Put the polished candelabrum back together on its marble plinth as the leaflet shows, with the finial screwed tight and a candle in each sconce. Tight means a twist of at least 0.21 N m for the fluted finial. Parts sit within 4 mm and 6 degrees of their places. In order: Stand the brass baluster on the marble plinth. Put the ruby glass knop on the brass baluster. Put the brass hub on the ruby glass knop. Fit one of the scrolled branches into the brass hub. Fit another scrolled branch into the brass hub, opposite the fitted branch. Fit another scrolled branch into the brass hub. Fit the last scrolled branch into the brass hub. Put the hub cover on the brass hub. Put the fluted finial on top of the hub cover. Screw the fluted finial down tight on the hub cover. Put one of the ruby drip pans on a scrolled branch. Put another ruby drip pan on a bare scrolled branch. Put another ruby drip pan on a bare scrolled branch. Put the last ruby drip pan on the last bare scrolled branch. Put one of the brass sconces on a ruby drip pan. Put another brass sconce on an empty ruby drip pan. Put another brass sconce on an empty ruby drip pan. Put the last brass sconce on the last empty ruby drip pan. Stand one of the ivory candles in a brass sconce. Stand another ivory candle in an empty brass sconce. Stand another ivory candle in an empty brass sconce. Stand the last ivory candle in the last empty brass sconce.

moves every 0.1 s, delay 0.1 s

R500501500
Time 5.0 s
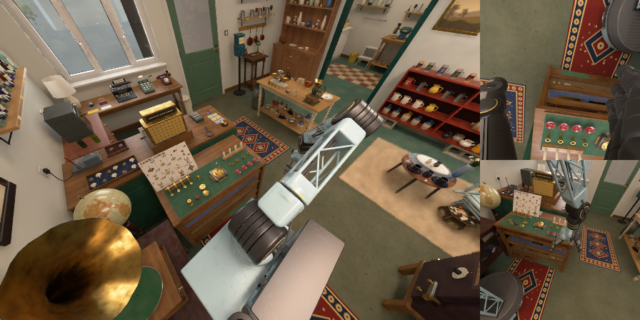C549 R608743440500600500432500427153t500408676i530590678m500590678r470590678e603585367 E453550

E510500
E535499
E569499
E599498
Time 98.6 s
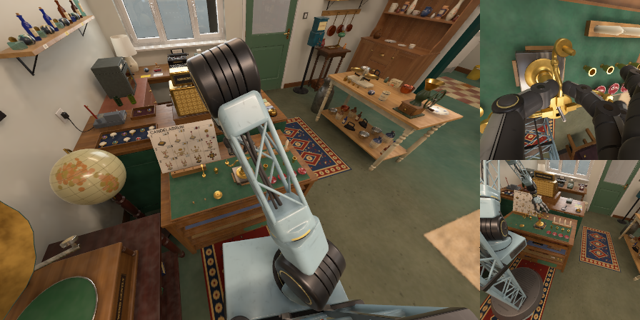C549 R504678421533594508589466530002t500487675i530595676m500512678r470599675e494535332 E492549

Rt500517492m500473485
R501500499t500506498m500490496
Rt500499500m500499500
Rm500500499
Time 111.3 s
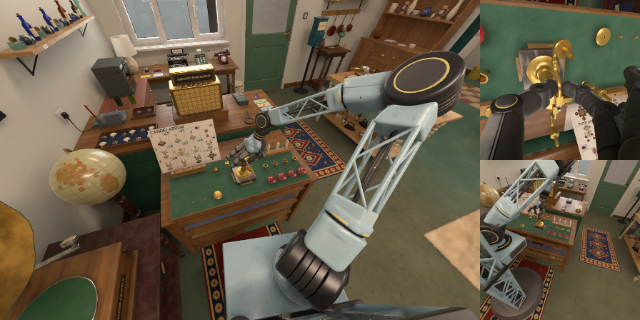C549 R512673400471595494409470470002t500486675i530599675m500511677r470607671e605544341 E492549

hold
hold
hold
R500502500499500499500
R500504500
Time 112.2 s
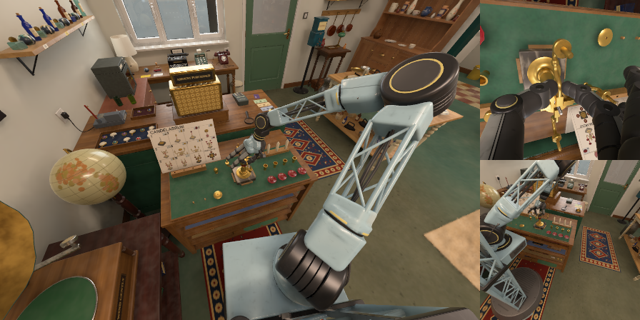C549 R513675400471596494409471470002t500486675i530599675m500511677r470607671e605545343 E492549

R500506500
R500505500
R500504500
R500503500
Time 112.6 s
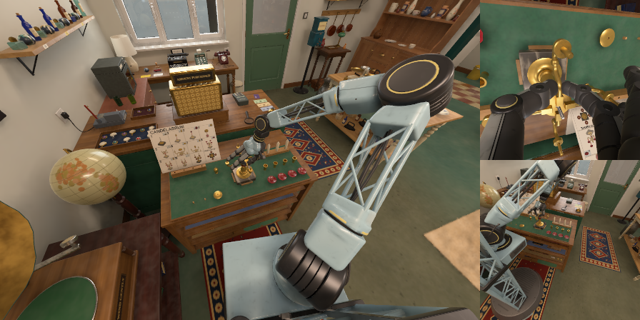C549 R513678400471596494409471470002t500486675i530599675m500511677r470607671e604546344 E492549

hold
hold
Rt500517492m500475487
Rt500506498m500491497
R501500500t500499500m500500501
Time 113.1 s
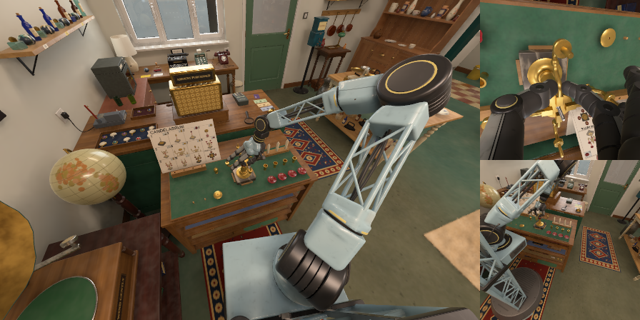C549 R513678400471596494409471470003t500486675i530599675m500512678r470607671e604546344 E492549

Rm500500499
R500500500t500499499m500500499
Rm500500499
Rt500498500m500502500
Rt500493500i500508495m500508500r500506496
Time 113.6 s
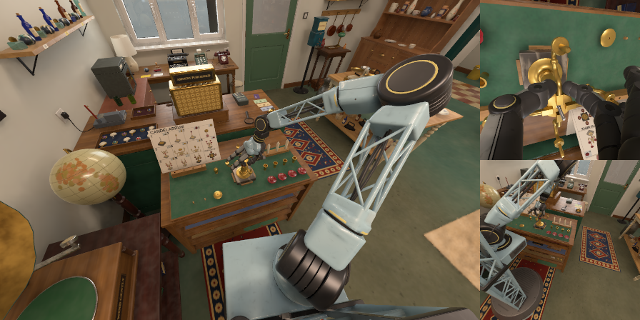C549 R513678400471596494409471471007t500483675i530599675m500513678r470607671e604546344 E492549

Rt500489500i500514491m500510500r500507495
Rt500493500i500519487m500507500
Ri500515489r500511492
R500497500i500511491m500501500
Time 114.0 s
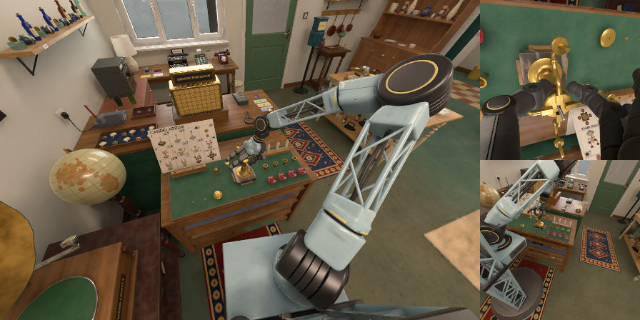C549 R513678400471596494409471471025t500475675i530615665m500522678r470613667e604546344 E492549

R500489500i500507494r500509492
R493482495500503499500r500506495e494485488
R481479487500508496500e476472485
R468485479501512494500e458464485
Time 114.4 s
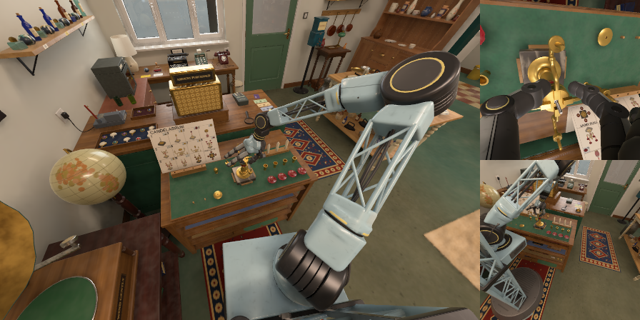C549 R511672399472596495408472474025t500474675i530624658m500523678r470624658e600540340 E492549

R461496475501515493500e453471492
R461506474500516492500t500498500m500503500e458483502
R462512475500516493500t500494500m500507500e462493510
R462515475500516493500t500491500m500509500e464499515
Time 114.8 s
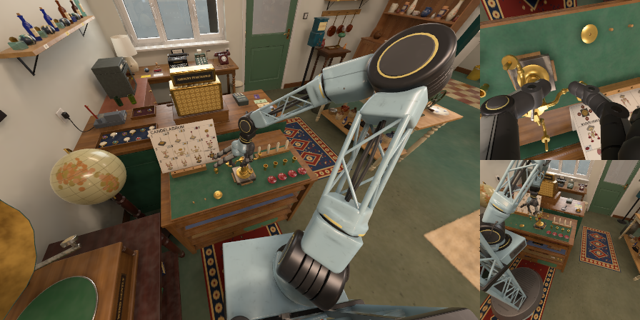C549 R495671389482598500402483495028t500474676i530624657m500524678r470624657e581531341 E492549

R463522476499515493500t500489500m500511500e466509524
R465531478498514493500t500488500m500511500r500500499e468519533
R469538481499513494500t500488500m500512500e470527537
R473540483499511496500t500490500m500509500r500501498e467525532
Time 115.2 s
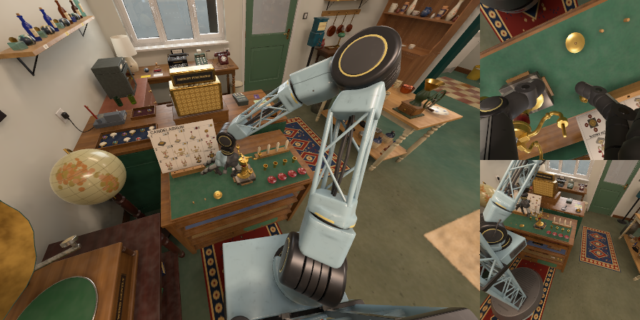C549 R480682379493600501402493517053t500461676i530624657m500537678r470623659e566539354 E492549

R477542485499509497500t500494500r500503497e461520526
R479544487499508497500r500503497e458519522
R483542490499507497500e462519518
R490532494500504498500r500503497e475515512
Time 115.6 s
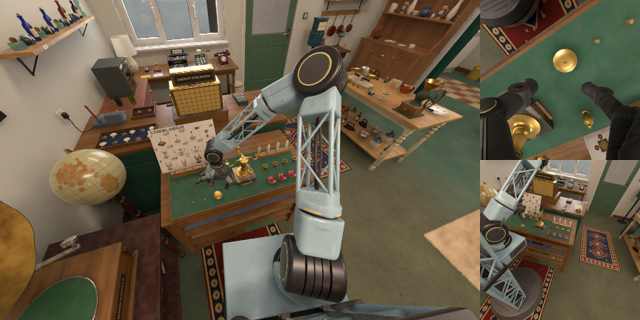C549 R471700373499600500405499530066t500454676i530624657m500544678r470619662e549549365 E492549

R496520496r500503497
R499509498r500503497
Rr500503497
Rr500504497
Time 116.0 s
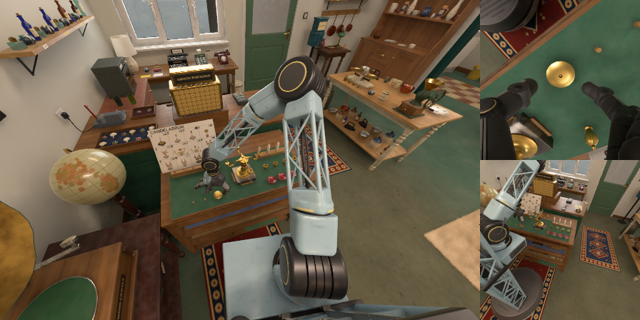C549 R469707372500600500405500532067t500454676i530624657m500544678r470617664e545552367 E492549

hold
R500503500500501500500
R499508500r500505496
R499514499r500505496
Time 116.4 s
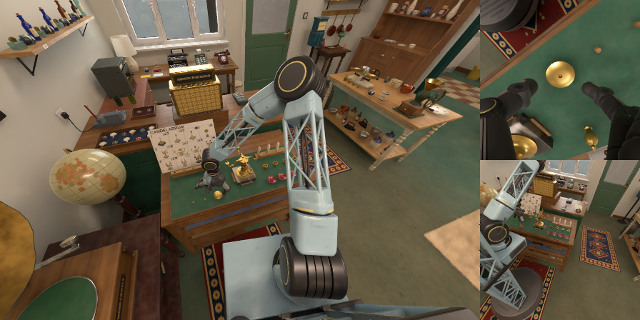C549 R469707372500600500406500533067t500454676i530624657m500544678r470620661e544553368 E492549

R499520499
R500521499
R499518499r500502498
R500513500
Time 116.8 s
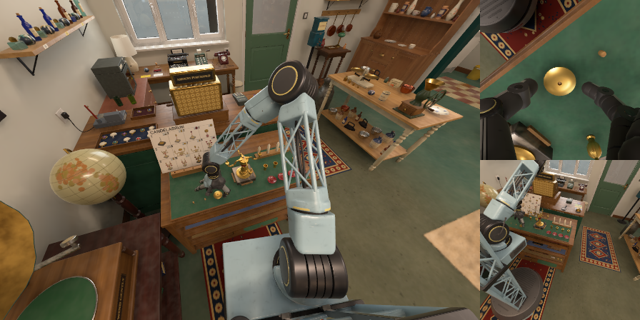C549 R468715371500600500406500533067t500454676i530624657m500544678r470623659e540557371 E492549

R500507500
Re504500501
hold
Rt500503500m500497500r500502498
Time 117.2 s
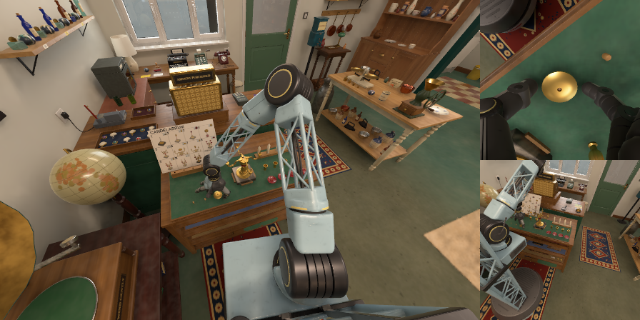C549 R468717371500600500406500533067t500454676i530624657m500544678r470623659e540559372 E492549

R500501500t500506500m500494500
Rt500509500m500491500
Rt500505500m500495500
Rt500505500m500495500
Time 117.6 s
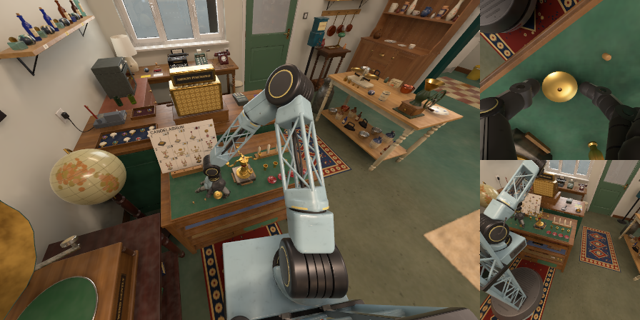C549 R468717371500600500406500533054t500460676i530624657m500537678r470622660e540559372 E492549

Rt500502500
Rt500506499i500496503m500490498r500500499
Rt500510498i500493506m500484496r500496503
R500499500t500511497i500492506m500482495r500493506
R500494500t500513497i500492506m500482495r500494505
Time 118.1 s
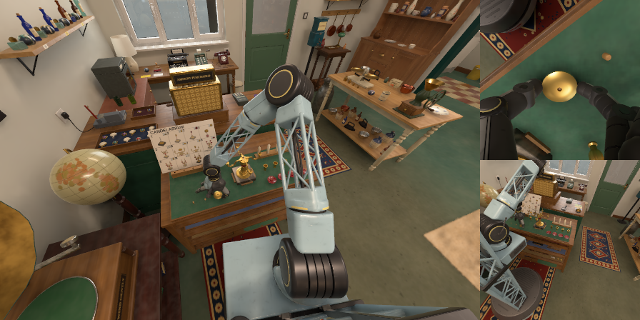C549 R468717371500600500406500533048t500462676i530619661m500534678r470616664e540559372 E492549

R500488500i500492506r500495503
R500481500i500492505r500496503
R500479500i500492505r500498501
R501482500i500492505r500501499
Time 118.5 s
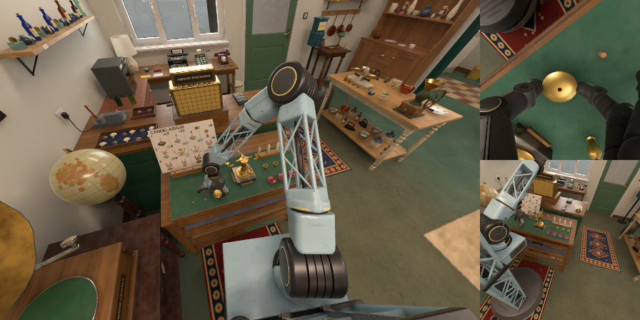C549 R468711372500600500406500533048t500463675i530609668m500534678r470607671e543554368 E492549

R500489500i500492505
R500496500i500492504r500496502
Ri500492504r500495503
Ri500494503r500495503
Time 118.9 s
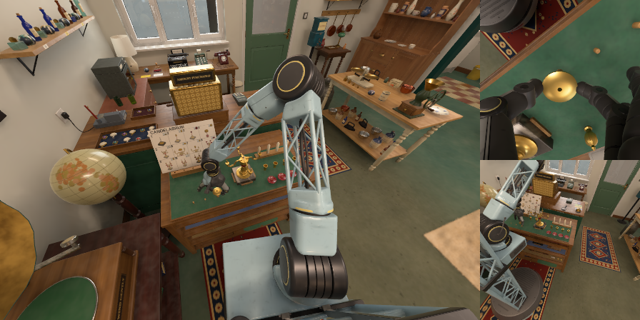C549 R468707371500600500406500533048t500463675i530600674m500534678r470606671e544552367 E492549

Rr500495503
R501498500
R504493503
R508484507e518491493
